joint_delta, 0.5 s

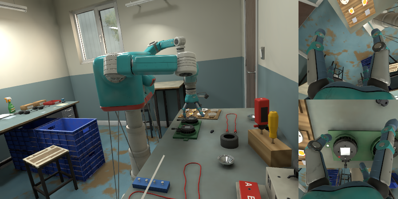R joints 88 13 -94 88 -93 70 56, 366 35 80, 0 -1 -100, -80 -59 1, 100, tips 0 -57 123, 94 0 111, 0 56 124, -96 0 108. L joints 78 104 -62 128 -68 91 -47, 314 395 319, -1 0 -100, 0 -100 0, 126, tips 0 73 123, 73 0 123, 0 -73 123, -73 0 123. Torso joints 512. Base. Camera 365 -1066 453, -22 95 -23, 97 20 -13

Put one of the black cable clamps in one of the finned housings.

R486560500496512493373469t500513500i502500498m500479492r501500500 B500500500
